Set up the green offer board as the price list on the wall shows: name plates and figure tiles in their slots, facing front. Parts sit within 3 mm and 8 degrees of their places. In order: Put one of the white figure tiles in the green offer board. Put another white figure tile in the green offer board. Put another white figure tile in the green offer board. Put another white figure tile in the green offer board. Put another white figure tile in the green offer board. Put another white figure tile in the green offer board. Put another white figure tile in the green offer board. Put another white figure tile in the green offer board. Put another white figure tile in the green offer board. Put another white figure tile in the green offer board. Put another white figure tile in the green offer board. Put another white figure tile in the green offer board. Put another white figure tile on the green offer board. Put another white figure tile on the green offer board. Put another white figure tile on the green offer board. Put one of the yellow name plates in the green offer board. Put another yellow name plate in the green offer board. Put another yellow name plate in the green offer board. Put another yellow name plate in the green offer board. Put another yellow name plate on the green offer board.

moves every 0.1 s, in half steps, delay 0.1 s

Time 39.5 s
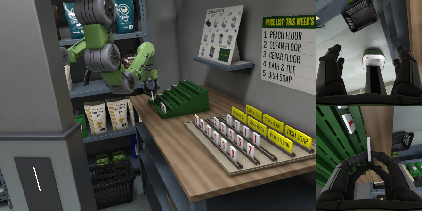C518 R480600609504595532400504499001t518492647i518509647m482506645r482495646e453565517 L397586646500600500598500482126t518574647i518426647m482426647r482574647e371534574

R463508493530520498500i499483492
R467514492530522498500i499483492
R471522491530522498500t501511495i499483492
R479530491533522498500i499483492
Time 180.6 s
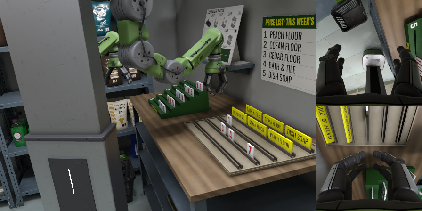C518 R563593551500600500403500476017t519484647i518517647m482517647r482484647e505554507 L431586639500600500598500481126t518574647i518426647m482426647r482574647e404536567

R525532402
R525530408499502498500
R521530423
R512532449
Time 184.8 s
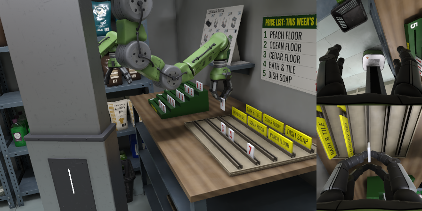C518 R564593549500600500403500476001t519492647i518508647m482504646r482493646e504554506 L431586639500600500598500481126t518574647i518426647m482426647r482574647e404537567

R470444588500500500500
R471444590
R471442590
R473444589
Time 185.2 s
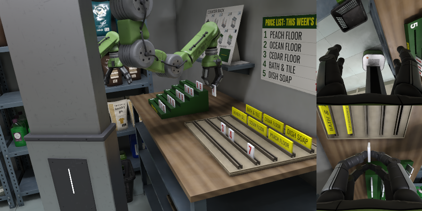C518 R558581569500600499403500476001t519492647i518508647m482504646r482493646e507545517 L431586639500600500598500481126t518574647i518426647m482426647r482574647e404537567

R473444589
R471444590502498499500
R470446591
R470452591
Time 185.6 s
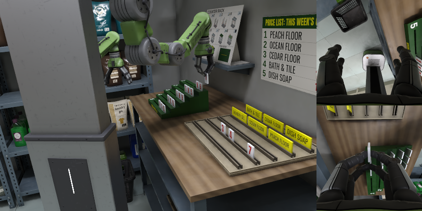C518 R552570589501600499403500476001t519492647i518508647m482504646r482493646e510535531 L431586639500600500598500481126t518574647i518426647m482426647r482574647e404537567

R469458594
R469472597
R470488598500498500500
R472512587
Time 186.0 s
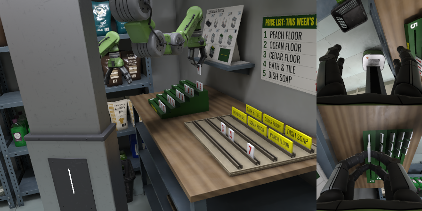C518 R546565610500600498403500475001t519492647i518508647m482504646r482493646e511527547 L431586639500600500598500481126t518574647i518426647m482426647r482574647e404537567

R477534566
R483548542
R492548520
R496542508
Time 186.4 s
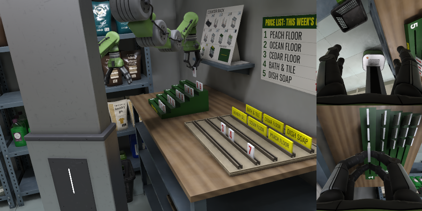C518 R543573621500600498403500475001t519492647i518508647m482504646r482493646e510527554 L431586639500600500598500481126t518574647i518426647m482426647r482574647e404537567

R497538502
R497532500
R498528497
R498520497
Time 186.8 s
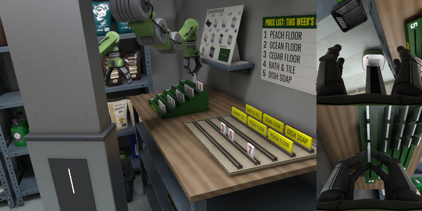C518 R543581622500600498403500475001t519492647i518508647m482504646r482493646e510529553 L431586639500600500598500481126t518574647i518426647m482426647r482574647e404537567

R498510497502498499500
hold
hold
hold
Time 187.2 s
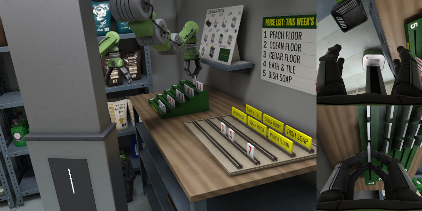C518 R543583622501600499403500474001t519492647i518508647m482504646r482493646e509530553 L431586639500600500598500481126t518574647i518426647m482426647r482574647e404537567

R498498497
hold
R498502497
R496506495
R496508495
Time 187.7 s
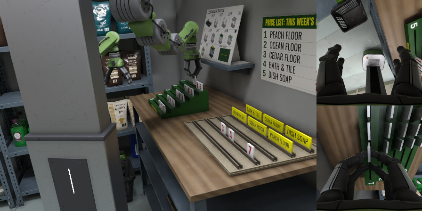C518 R543583622501600499403501474001t519492647i518508647m482504646r482493646e509530553 L431586639500600500598500481126t518574647i518426647m482426647r482574647e404537567

R496508495498500501500
R496508495
R498510497
R498512497
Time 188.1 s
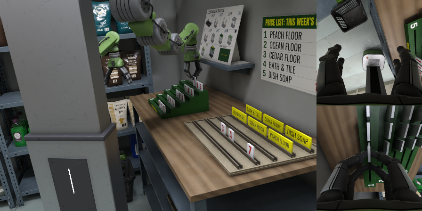C518 R543586622500600498403500474001t519492647i518508647m482504646r482493646e509530553 L431586639500600500598500481126t518574647i518426647m482426647r482574647e404537567

R498508497
R496508495502500499500
R496508495
R498508497
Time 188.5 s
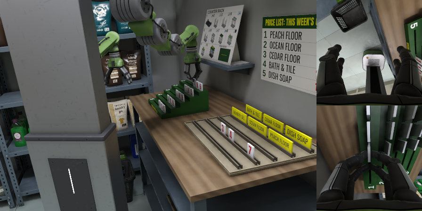C518 R543588622500600499403500474001t519492647i518508647m482504646r482493646e509531552 L431586639500600500598500481126t518574647i518426647m482426647r482574647e404537567

R498506497
hold
R496502495
Ri500485494
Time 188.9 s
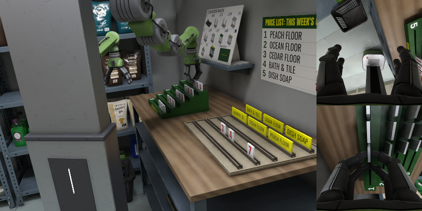C518 R543589622501600499403500474001t519492646i518508647m482504646r482493646e509531552 L431586639500600500598500481126t518574647i518426647m482426647r482574647e404537567

hold
Rt500508497i500490496m500491496r500509496
R498500497t500502499i500497499m500498499r500502499
Rt500499500i500501500m500501500r500499500
R498498497t500498500m500501500r500499500
Rt500498500i500502500m500502500r500498500
R496496495t500497500m500502500r500498500
R496488495t500493500i500507499m500508500r500493500
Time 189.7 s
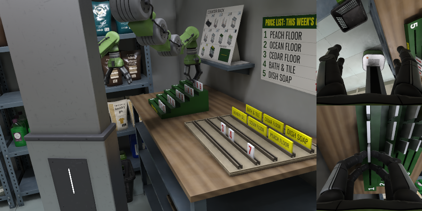C518 R543589622501600499403500474006t519489647i518511647m482507646r482491646e509531552 L431586639500600500598500481126t518574647i518426647m482426647r482574647e404537567

R498466497t500495500i500506499m500508500
R501448487m500507501
R507444458500502500500i500502500m500504500r500497500
R514456428
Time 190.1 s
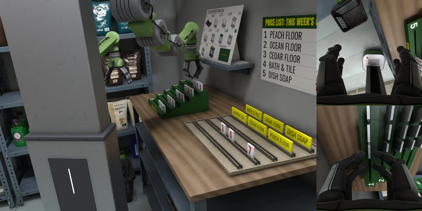C518 R544581619501600499403500474017t519484647i518517646m482515647r482485646e509533550 L431586639500600500598500481126t518574647i518426647m482426647r482574647e404537567

R522482405r500499501
R528504393m500501500
R530514389
R532516390
